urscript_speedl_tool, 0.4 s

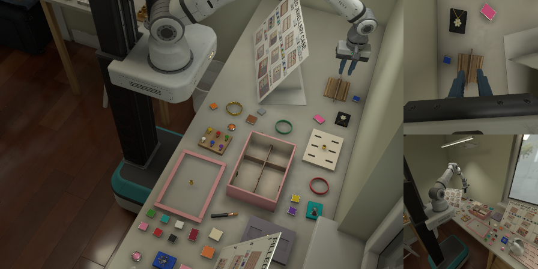R 530 1120 1132, -1 100 -1, -98 -1 18, 22. Base. Camera 1279, 0 80 60, 100 0 0

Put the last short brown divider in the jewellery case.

speedl(in_tool([-0.152, -0.021, 0.107, 0.01, -0.02, 0.46]), a=5)
rq_move(205)
set_base([0.000, 0.000, 0.000])
